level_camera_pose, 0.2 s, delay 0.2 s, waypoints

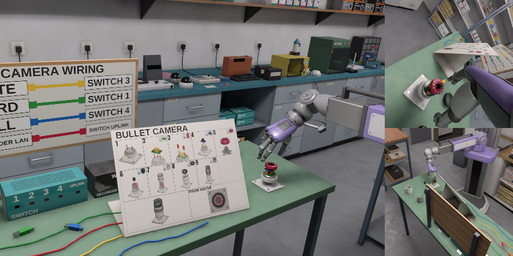R 316 496 1131, -18 96 23, -81 -1 -58, 81, tips 15 0 122, 24 96 122, 6 96 123, -9 31 78, -18 32 70. Base. Camera 604, 3 35 94, 100 -8 0
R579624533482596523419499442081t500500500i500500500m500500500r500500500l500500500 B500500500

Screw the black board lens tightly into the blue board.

R583632550497600504413499451050t500514500i500482502m500482500r500500499l501500500
